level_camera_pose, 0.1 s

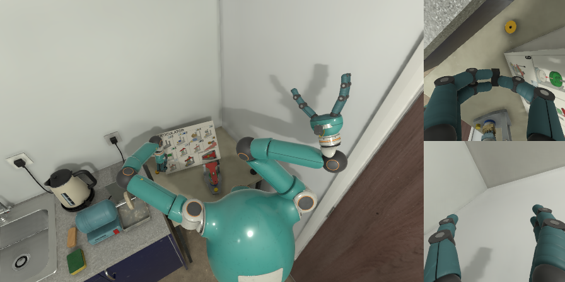R 297 363 560, -23 -77 60, 68 -57 -47, 126, tips 0 -75 146, 12 74 147, -12 74 147. L -354 1079 826, 0 100 0, 15 0 99, 8, tips 0 14 130, 12 -11 130, -12 -11 130. Base. Camera 2045, -4 72 70, 100 5 0
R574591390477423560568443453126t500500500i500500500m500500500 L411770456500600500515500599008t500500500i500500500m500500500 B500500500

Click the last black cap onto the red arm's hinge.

L425768457500600500541500591000t500491495i500507496m500507496
